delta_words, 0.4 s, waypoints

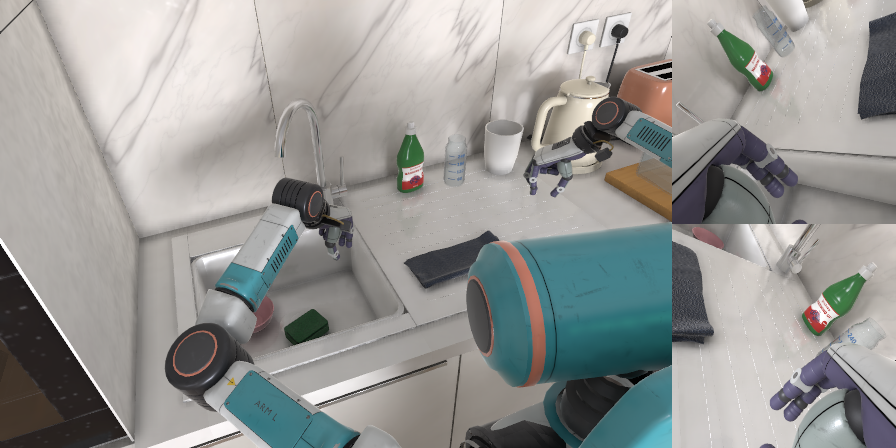R 439 654 946, -1 100 0, -89 -1 46, 29, tips 15 25 122, 24 70 123, 6 70 123, -9 31 78, -18 32 70. L -47 656 785, 1 100 0, -44 1 -90, 29, tips 14 -26 122, 24 -69 123, 6 -69 123, -8 -31 78, -18 -32 70. Camera 1653, -5 60 80, 100 9 0

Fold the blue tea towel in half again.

R right 4 tipaway 0 close 1t499501500i500498500m500498500r500500499l500500501 L right 0 tipaway 0 close 1t500500500i500500500m500500500r500500499l500500500
